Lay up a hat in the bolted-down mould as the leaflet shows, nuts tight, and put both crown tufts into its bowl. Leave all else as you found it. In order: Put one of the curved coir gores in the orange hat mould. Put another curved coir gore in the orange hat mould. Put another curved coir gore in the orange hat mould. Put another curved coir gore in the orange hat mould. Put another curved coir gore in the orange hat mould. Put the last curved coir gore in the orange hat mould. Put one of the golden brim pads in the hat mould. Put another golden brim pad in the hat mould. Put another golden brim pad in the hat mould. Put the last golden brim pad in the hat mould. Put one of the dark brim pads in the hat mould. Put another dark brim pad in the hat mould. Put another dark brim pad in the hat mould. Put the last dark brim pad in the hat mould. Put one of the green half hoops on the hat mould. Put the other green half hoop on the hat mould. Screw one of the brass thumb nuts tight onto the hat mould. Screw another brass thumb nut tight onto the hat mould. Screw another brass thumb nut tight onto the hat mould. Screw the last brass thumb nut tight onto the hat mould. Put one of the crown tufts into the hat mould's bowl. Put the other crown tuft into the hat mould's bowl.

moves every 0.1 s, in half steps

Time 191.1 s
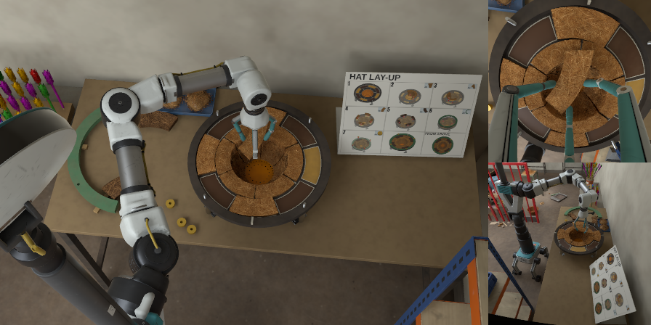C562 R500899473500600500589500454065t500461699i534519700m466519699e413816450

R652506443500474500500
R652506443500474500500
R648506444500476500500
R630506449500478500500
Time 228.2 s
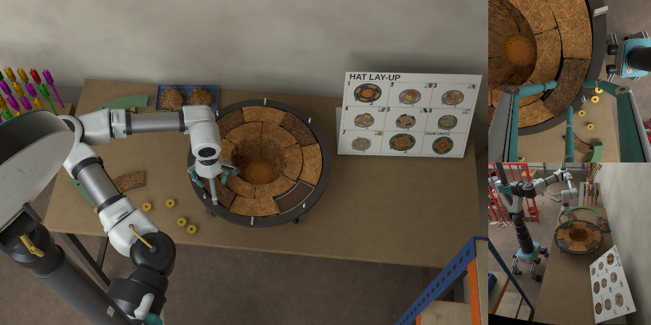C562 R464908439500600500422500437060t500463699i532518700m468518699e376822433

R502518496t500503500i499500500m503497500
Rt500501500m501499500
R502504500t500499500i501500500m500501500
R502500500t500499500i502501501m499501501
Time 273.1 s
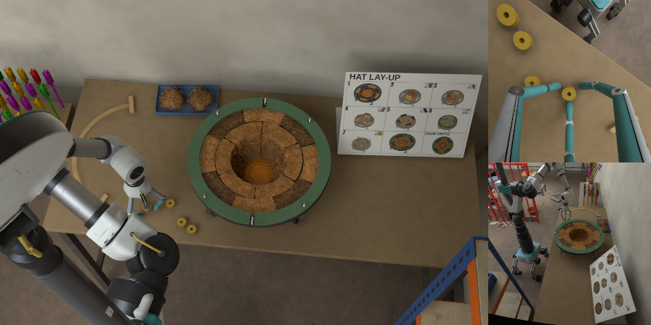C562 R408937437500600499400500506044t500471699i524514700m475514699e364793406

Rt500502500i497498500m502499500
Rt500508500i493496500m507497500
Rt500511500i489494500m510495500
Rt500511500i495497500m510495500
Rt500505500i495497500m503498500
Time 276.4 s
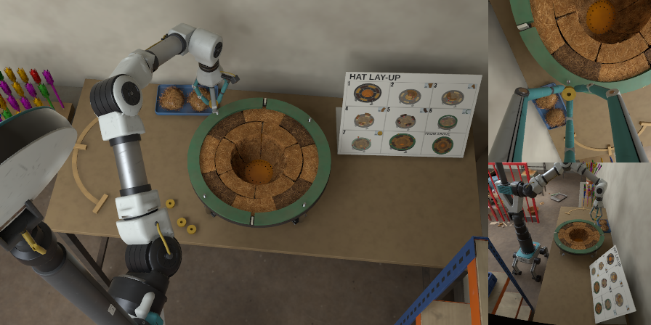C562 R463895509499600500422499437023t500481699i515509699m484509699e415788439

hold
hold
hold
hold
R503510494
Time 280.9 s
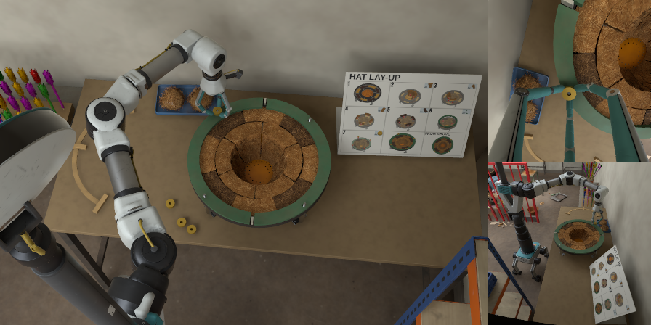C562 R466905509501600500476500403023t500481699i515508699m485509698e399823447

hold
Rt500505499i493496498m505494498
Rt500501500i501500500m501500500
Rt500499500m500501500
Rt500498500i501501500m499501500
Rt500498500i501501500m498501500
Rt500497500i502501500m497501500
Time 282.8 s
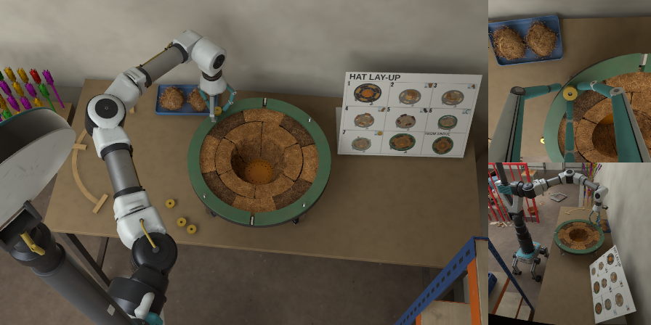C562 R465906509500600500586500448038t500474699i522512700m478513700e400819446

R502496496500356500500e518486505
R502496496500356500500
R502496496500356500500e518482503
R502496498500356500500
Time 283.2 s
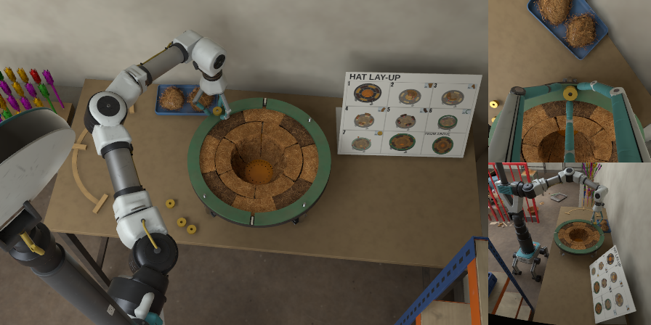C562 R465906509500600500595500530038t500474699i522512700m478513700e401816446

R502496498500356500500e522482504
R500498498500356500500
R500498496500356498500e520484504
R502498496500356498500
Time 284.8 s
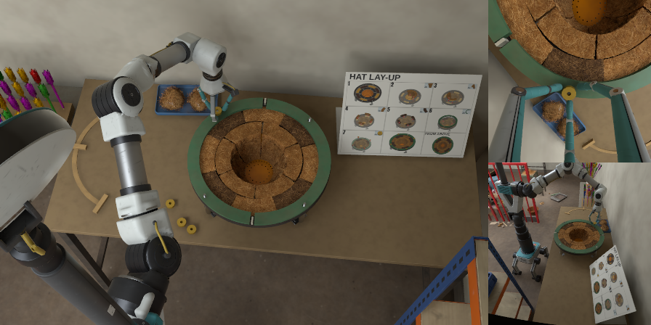C562 R465905509500600500412500453032t500477699i520511700m481511700e414795443

R502498498500464498500t500502500i496498499m504498499
R502498498500488500500t500506498i491495497m509495497
Rt500511496i486491494m514492494
Rt500513496i483490494m516491494
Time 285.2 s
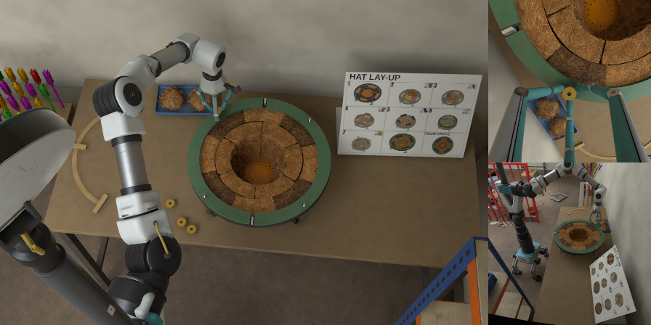C562 R465906509500600500417500445023t500481698i515510699m485509699e415794442

hold
Rt500511497i485490494
R502496496500508500500
R502496496500550500500e497520508
R500496496500596500500
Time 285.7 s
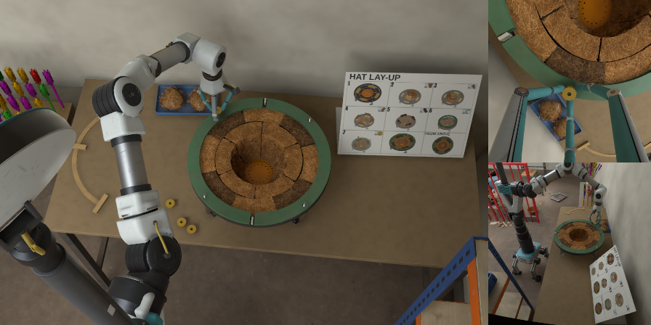C562 R465906509500600500409500458023t500481698i515509699m485509699e414794443

R500496496502632500500e477542514
R502496496502644500500
R502496496502648500500e483546515
R502496496500650502500
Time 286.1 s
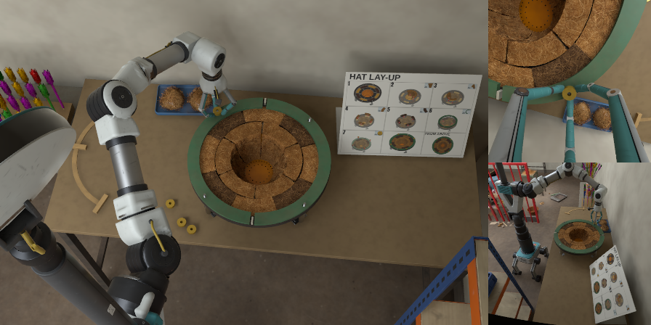C562 R465906509501600500408501540023t500482698i515509699m485510699e409800444

R502496496500650502500m515489494
R502496496500650502500e491544513
R500496494500650500500
R500496494502650500500e493538511
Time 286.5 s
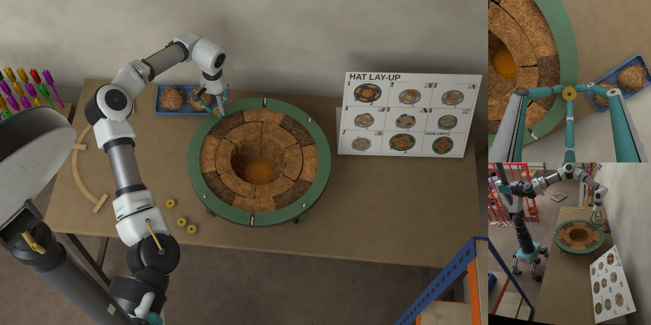C562 R465906509501600500473500596023t500482698i515509699m485510699e405806445

R500496494502650500500
R500496494502652502500e499536510
R500496496502652502500
R500496496500650502500e503534510
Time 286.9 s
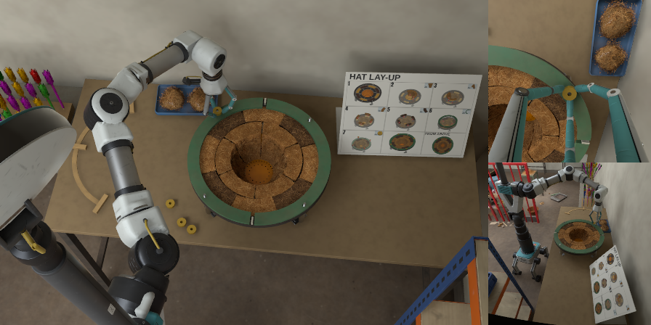C562 R466906509501600500558499582023t500482698i515510699m485510699e402811445

R500496496500650502500
R498496496500650502500
R498496496502650500500e501534508
R498496496502650500500
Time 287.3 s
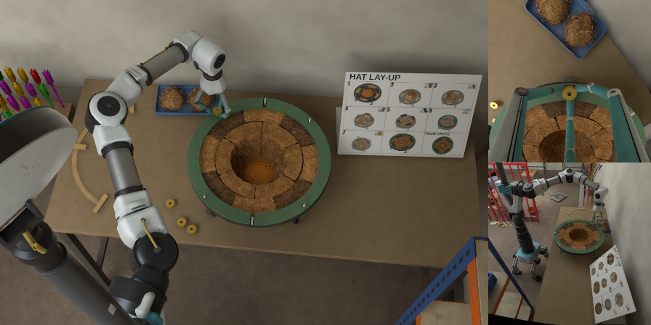C562 R466906509501600500600499507023t500482698i515509699m485510699e401816446

R498496496502650500500t500510497i484491494m514488494e507524507
R498496496502650502500
R498496496502650502500
R500496496502652502500e507526507
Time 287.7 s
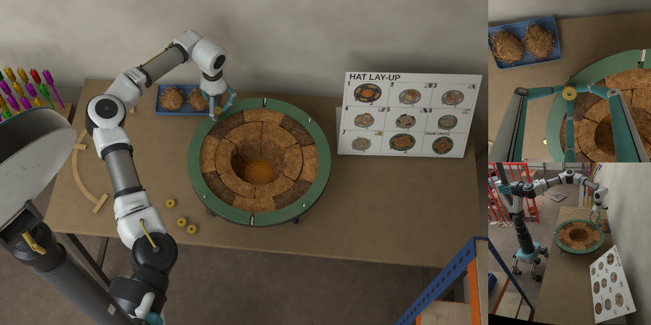C562 R466906509501600500569500428023t500482698i515510699m486509699e400820446

R498496496500652502500
R500496498500650502500e511522507
R500496498500650500500
R500496498500642500500t500508498i487494496m510491496e508520505
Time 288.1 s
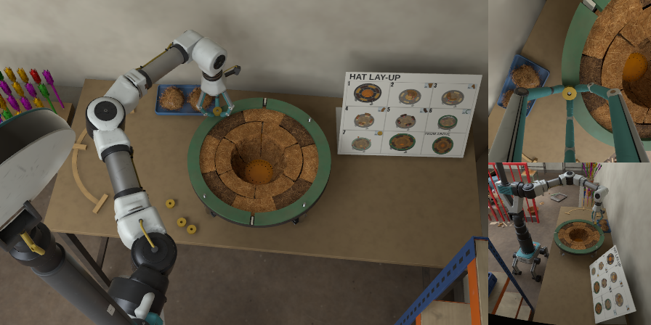C562 R465906509500600500487500401023t500481698i516509699m486509699e399823447

R500496498500604500500t500503499i496498499m503497499
R500496498500558500500t500499500i501500500m499500500
Rt500499500i501501500m499501500
Rt500498500i501501500m498501500
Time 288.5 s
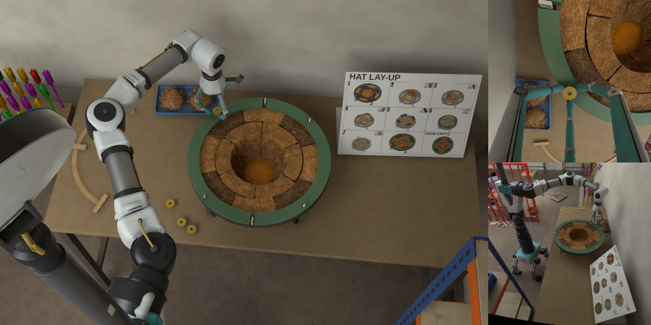C562 R465906509501600500454500411027t500479699i518510699m484510699e399824447

R502496496t500498500i501501500m498501500
Rt500497500i502501500m497501500
Rt500499500i502502500
Rt500499500i502502500m497501500
R502498496500474500500t500499500i502501500m497501500
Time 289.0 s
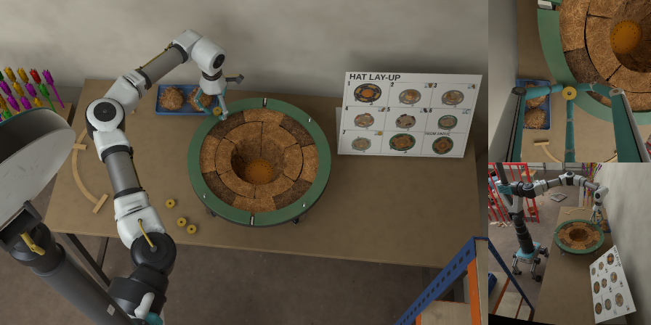C562 R465906509501600500454500411034t500477699i521512699m480512699e399824447

R502498496500428500500t500498501e510498503
R502498496500384500500
R500496498500360500500e514486505
R502496498500352500500
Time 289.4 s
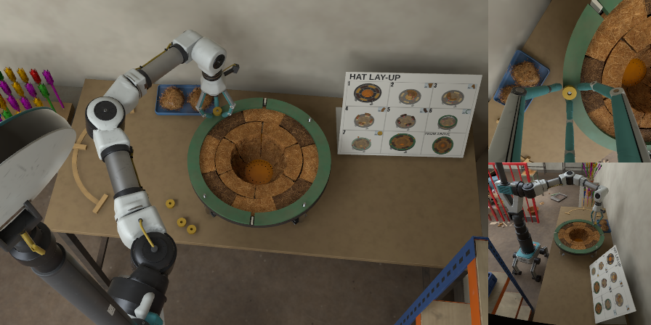C562 R465906509501600500517500402037t500475700i522512699m479512699e399823446

R502496498500350500500
R502498496500350500500
R502498496500350500500e516486503
R500498496500350500500
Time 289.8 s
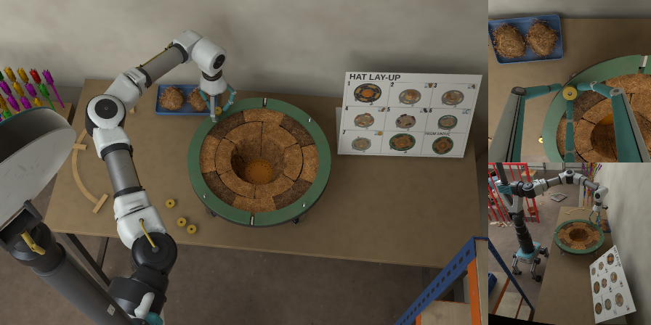C562 R465906509501600500587500451037t500475700i522512699m479512699e400820446

R500496498500350500500e520480504
R502496498500350500500
R502496498500350500500e520484504
R502496496500350500500
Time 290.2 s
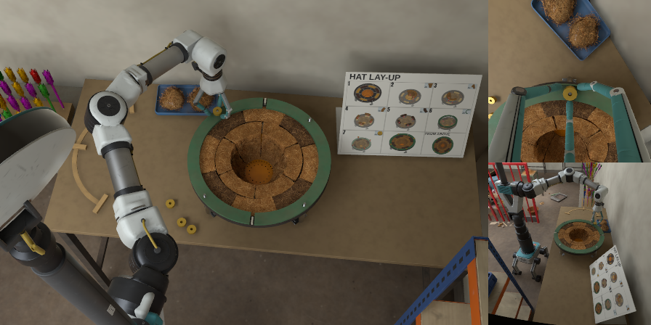C562 R465906509500600500593500536037t500475700i522512699m479512699e401816446

R502496496500350500500e518484503
R500498496500350500500e520482502
R500498498500348498500
R502498498500348498500e522480502
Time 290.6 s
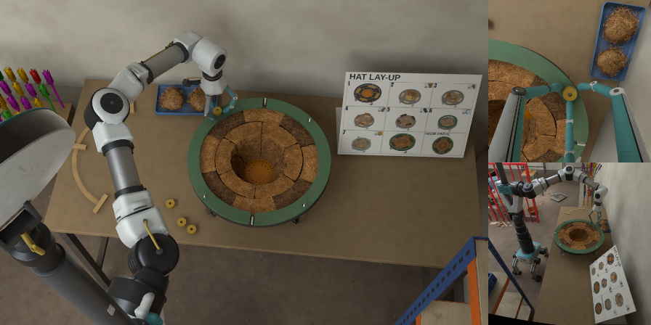C562 R465906509500600500531500595037t500475700i522512699m479512699e403811445

R502496498500350498500
R500496496500350500500e526476502
R502496496500350500500
R500496496498350500500e530476502
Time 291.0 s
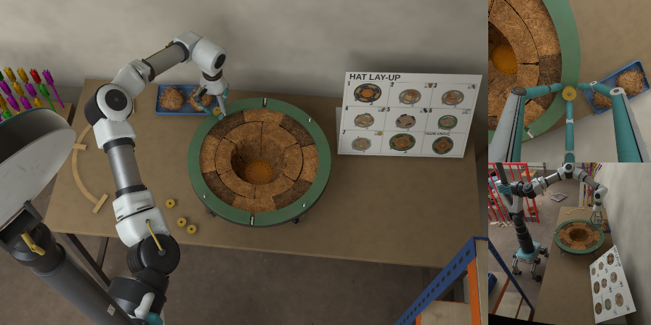C562 R465905509500600501446500584037t500475700i522512699m479512699e405806445

R502498498500350498500
R500498498500350498500e532476501
R502498496500350498500
R502496496500350500500
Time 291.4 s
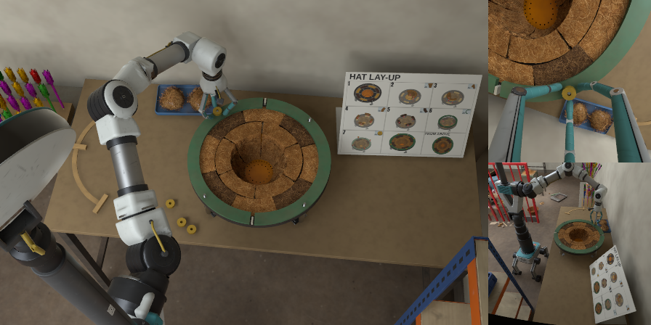C562 R465906509500600500401500511037t500475700i522512699m479512699e409800444

R502496496500350500500e540476501
R502496498500374500500t500506500i495497500m504498501
R500498498500420498500t500511500i491495500m509495501
R500498496500462498500t500504499i495497499m504497499
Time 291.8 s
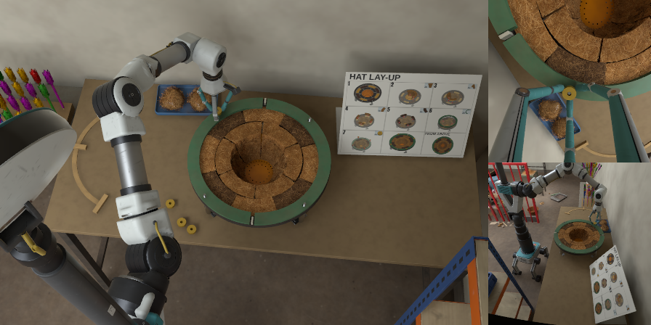C562 R465906509500600500415500448026t500481700i517510700m484510700e414795443

Rt500508497i490494496m510494496
Rt500513495i484490494m515492494
Rt500514495i485490494m515492494
Rt500513496
hold
R500496498500508502500t500508498i491494497m510495497
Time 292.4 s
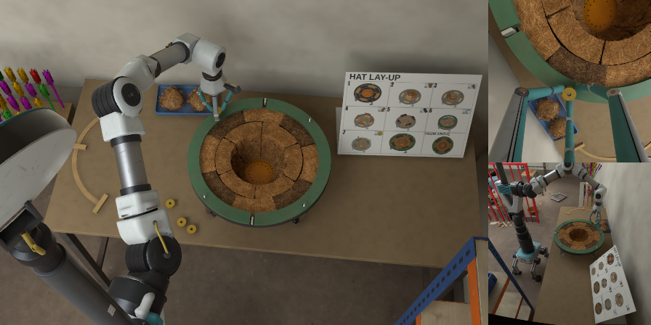C562 R465906509501600500416501445023t500482699i515509699m484509699e414795443

R500496498502550502500t500510497i489493496m511494496
R500496498502596500500t500511496i487492495m513493495e489532513
R500496498500630500500t500512496i485492494m513491495
R500496496500644500500i484492494
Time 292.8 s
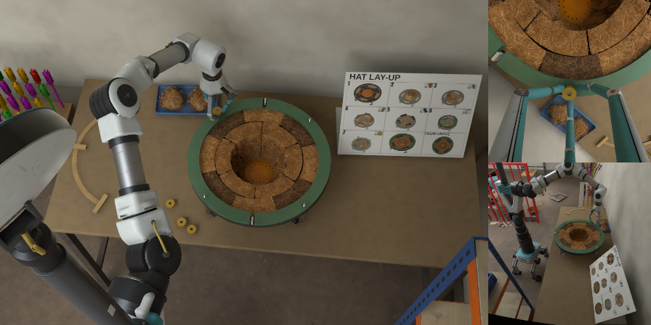C562 R465906509501600500401501486023t500481698i516508699m485510698e411798443

R502496496500650502500t500513496e481546512
R502496496502650500500m513490495
R502496496502650502500e491542513
R502496496500650500500t500510497i487494495m511491496
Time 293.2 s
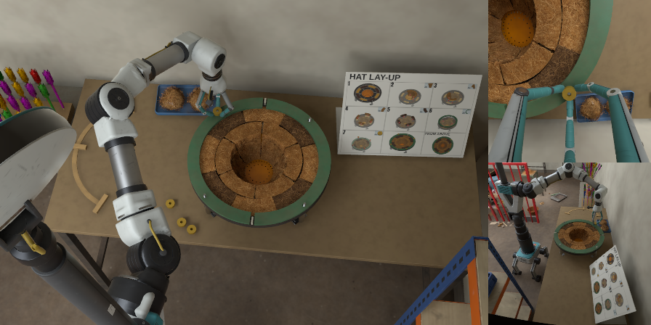C562 R465906509501600500426500568023t500482698i516508699m485510699e406804444

R502496496500650502500t500508498i489495497m508493497e497540512
R502496496500650502500
R502496496502650500500e497536510
R502496496500652500500m509492496
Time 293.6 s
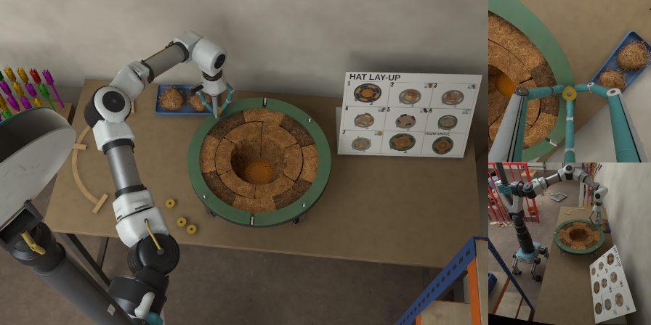C562 R465906509500600500506500600024t500482698i516509699m484510699e404810445

R500496496500652500500
R500496496500650502500e503534510
R500496496502650502500t500508498i487492495m511491496
R502496496502650500500i488493495m510491496e503530508
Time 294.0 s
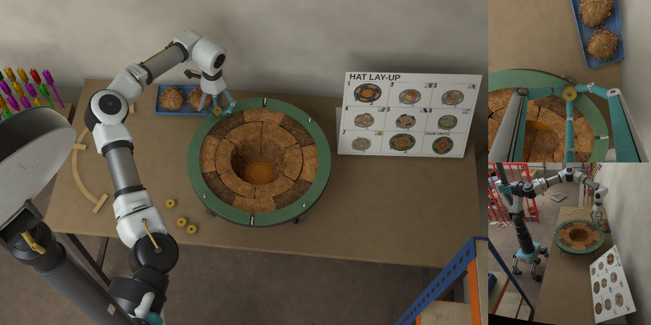C562 R465906509500600500581500559024t500482698i516509699m484510699e402814446

R500496494500650500500t500509498i486492495m512490496
R500496494500650500500t500511497i484491494m513489495e505528508
R500496494502650502500i483491494
R500496494502652502500m514488494
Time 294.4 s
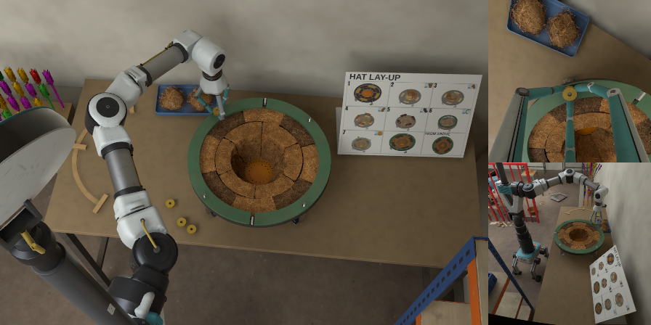C562 R465906509501600500597500474023t500482699i516509699m485510699e400818446

R500496494500652500500e507526507
R500496496500650500500m513489494
R500496496500650502500
R500496496502650502500e509522507
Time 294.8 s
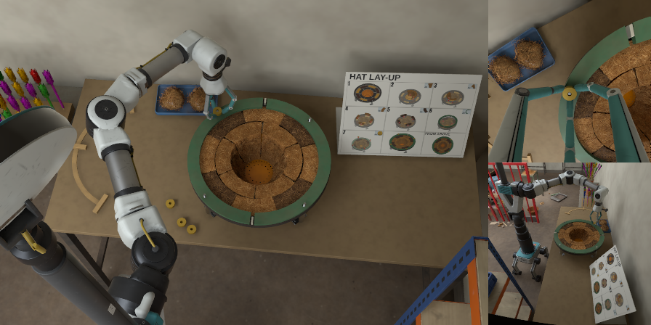C562 R466906509501600500541500409023t500482699i516508699m485510699e399822446

R498494496502650500500
R498494496500644500500t500509497i486494495m509491496e511516507
R498494496500604500500t500503499i495498499m503497499
R500496496500558502500t500499500i500501500m499500500
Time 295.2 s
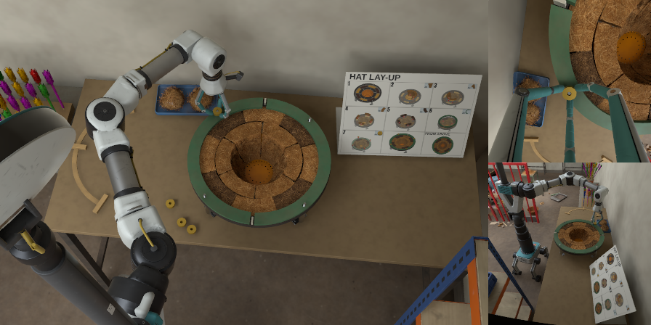C562 R465906509501600500462500408024t500481699i517508699m485510699e399824447

Ri501501500m499501500
R500496498500506500500t500499500i501501500m498501500
Rt500499500i502501500m497501500
Rt500497500i503502500m496502500
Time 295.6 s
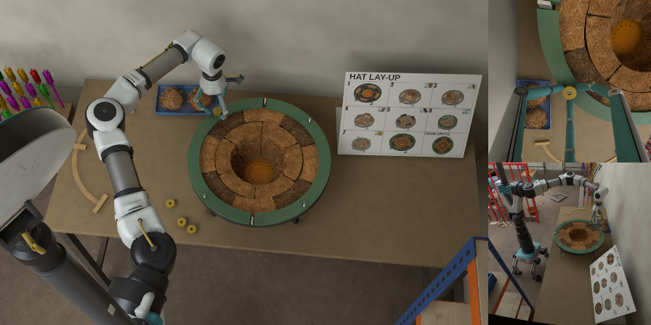C562 R465906509500600500453500412029t500479699i519510699m483511699e399824447

hold
Rt500498500m498501500
R502498496500474500500t500499500i501501500m498501500
R502498496500426500500t500499500
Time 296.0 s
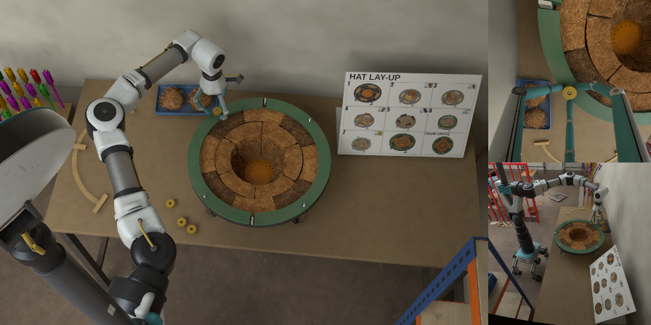C562 R465906509500600500456500410036t500476699i522512699m479512699e399824447

R502496496500384500500t500499500i500501500e512496505
R502496496500360500500
R500496498500354500500e514488505
R502496498500350500500
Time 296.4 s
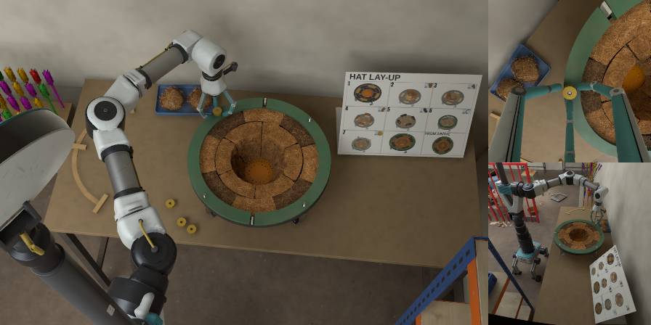C562 R465906509500600500528500404037t500475699i522512699m478513699e399822447

R502498498500350500500e514484503
R502498496500350500500
R500498496500350500500
R500496496500350500500e514488503
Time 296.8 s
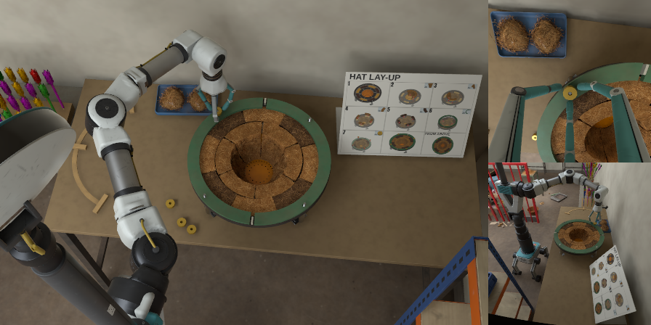C562 R465906509500600500592500460037t500475699i522512699m478513699e400819446

R502496496500350500500
R502496498500350500500e518482503
R502498498500348500500
R500498498500348500500e518482503
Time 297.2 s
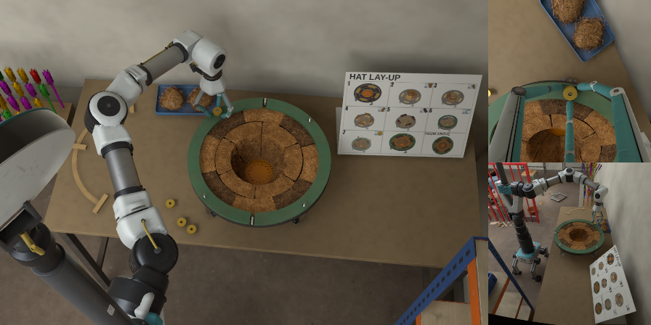C562 R465906509500600500589500546037t500475699i522512699m478513699e401815446

R502498496500350498500
R502496496500350498500e522480504
R502496496500350500500
R500496498500350500500e526480504
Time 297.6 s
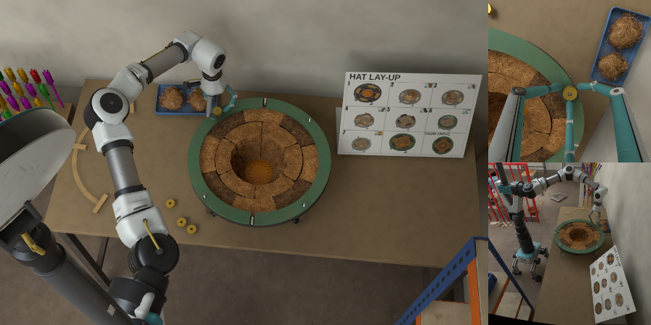C562 R465906509500600500520500598037t500475699i522512699m478513699e403810445

R502498498500350500500
R500498498500350498500e526478502
R502496496500350498500
R500496496500350498500
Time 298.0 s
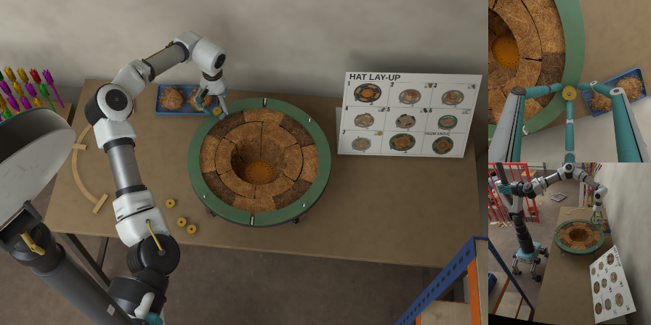C562 R465906509500600500437500578037t500475699i522512699m478513699e406805445

R500496496500350500500e530478502
R500498498500350500500e534476501
R502498496500350500500
R502498496500350498500e536474499
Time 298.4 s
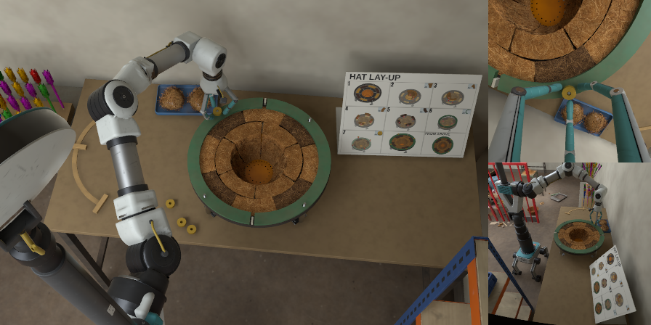C562 R465906509500600500400500500037t500475699i522512699m478513699e410799444

R502496498500374498500t500505500i495497500m504497500
R500496498500420498500t500511500i491495500m508495500
R502496498500462500500t500502500i496498499m503498500
R500498496t500505498i492496497m507496498
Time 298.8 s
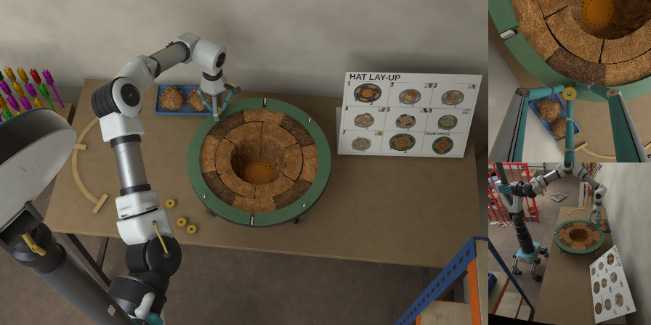C562 R465906509500600500415500447026t500480700i516510700m483510699e413795443

Rt500510496i487492494m513493495
Rt500513496i485491495m514492495
Rt500510497i489493496m511494496
Rt500507498i492495498m508496498
R500496498500508500500i493495497m508496497
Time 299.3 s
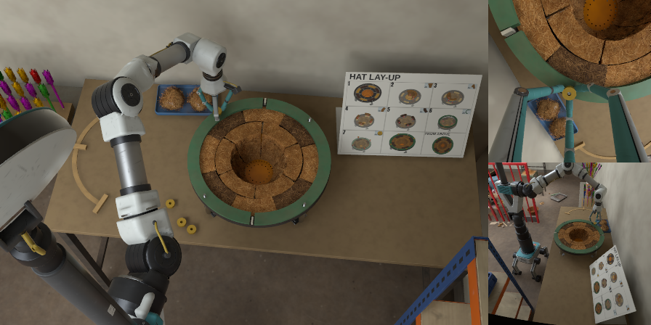C562 R465906509500600500416500446024t500480699i515509699m484509698e413795443

R500496498500550500500
R500496498500596500500e487534511
R500496496502630500500
R500496496502644500500e483542513
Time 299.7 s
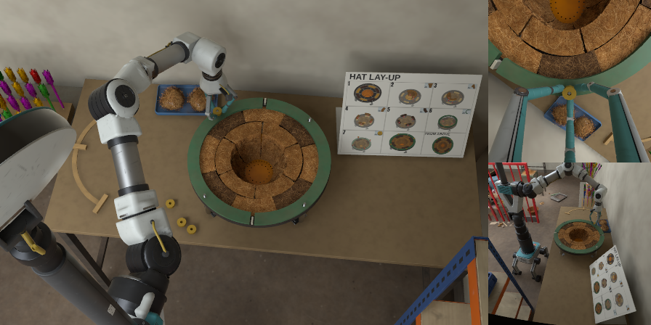C562 R465906509501600500400501497024t500481699i517508698m485510698e410798443

R502496496502650502500i490497497m506494498
R502496496500650502500
R502496496500650502500e489546513
R500496496500650502500m507493497
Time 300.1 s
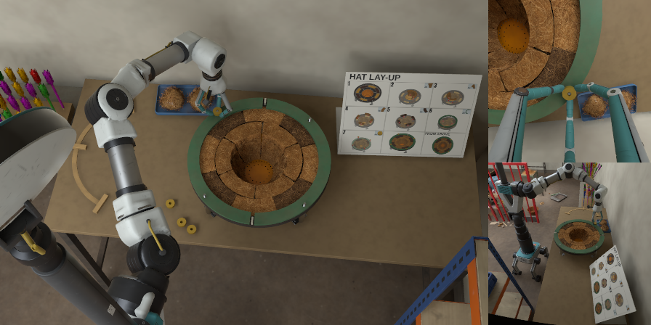C562 R465906509500600500435500576024t500481698i516508698m484510699e406805444

R500496496500650500500e493540511
R502496496500650500500
R502496496500650500500e499536510
R502496496502650502500m509492496
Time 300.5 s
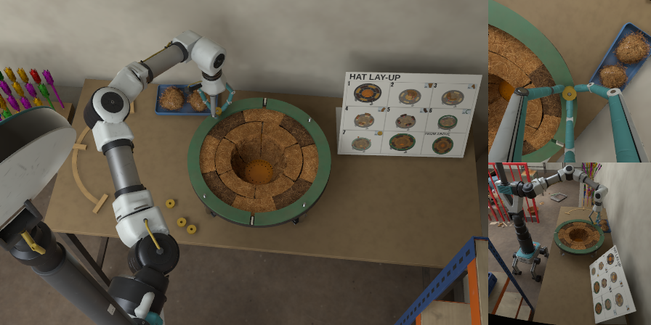C562 R465906509501600500517500599024t500482698i515509698m484510699e403810445

R502496496502652502500
R502496496502652502500t500507498i490495497m510491496e499536508
R500496496500650500500t500509497i488494496m511490495
R500496496500650500500t500510497i486493495m513488495e500528506
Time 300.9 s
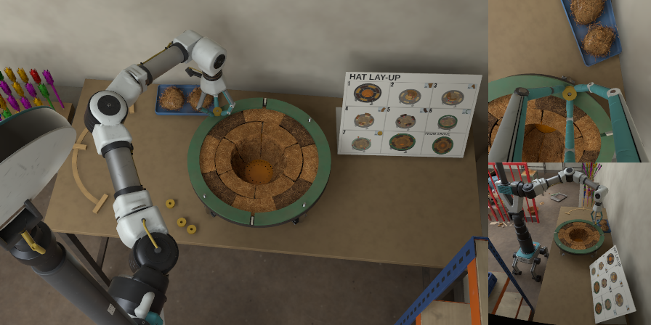C562 R465906509501600500587499549023t500482698i516509698m484510698e401815446

R500496494500650500500
R500496494502650502500
R500496494502650502500e502526506
R500496494502650502500
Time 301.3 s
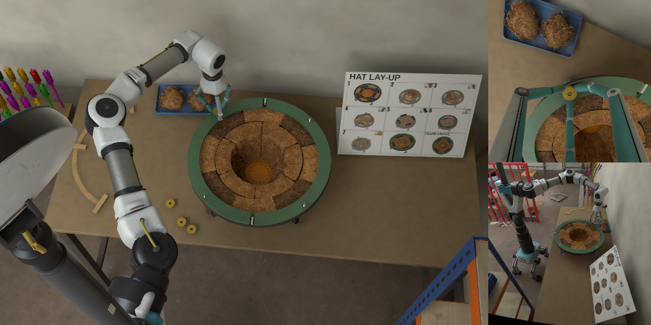C562 R465906509500600501593500464023t500482698i516508698m485510698e400819446

R500496494500652500500e509522509
R500496496500652500500
R500496496500650502500i484495495m511488495
R500496496502650502500e509524507
